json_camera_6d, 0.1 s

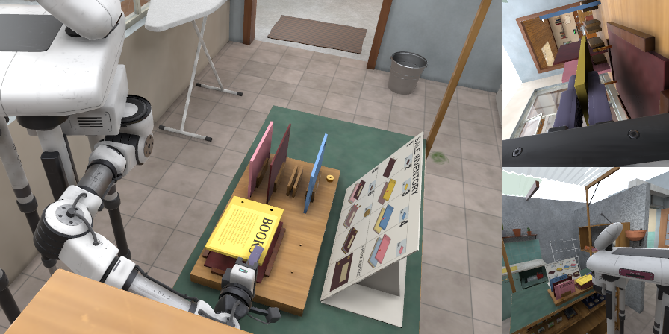R 15 203 1022, 34 -54 77, -8 80 59, 8. Camera 916, 6 -76 -65
{"arm": {"position": [0.015, 0.203, 1.022], "rotation": [0.939, 0.259, -0.228, -0.077, 0.801, 0.594], "gripper": 0.008}}

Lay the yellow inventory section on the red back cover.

{"arm": {"position": [0.016, 0.209, 1.027], "rotation": [0.938, 0.261, -0.227, -0.077, 0.798, 0.598], "gripper": 0.000}}
